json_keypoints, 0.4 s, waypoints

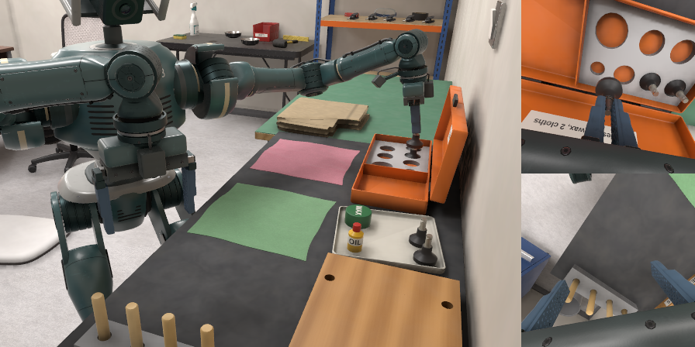R 474 -78 162, 0 0 -100, 0 100 0, 110. L 314 661 126, 15 13 -98, -65 76 0, 10. Base. Camera 1051 -230 494, -78 46 -42, 50 86 1
{"right": {"points": [474.1, -77.8, 281.7, 474.1, -142.7, 161.6, 474.1, -12.7, 161.8]}, "left": {"points": [296.0, 645.4, 244.0, 304.8, 671.9, 126.4, 324.2, 649.5, 126.5]}, "base": [0.0, 0.0, 0.000]}

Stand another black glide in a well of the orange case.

{"right": {"points": [474.2, -77.7, 281.4, 474.2, -142.7, 161.3, 474.2, -12.7, 161.4]}, "left": {"points": [275.9, 665.9, 193.0, 285.6, 691.9, 75.4, 303.2, 670.4, 75.4]}, "base": [0.1, -0.1, 0.000]}
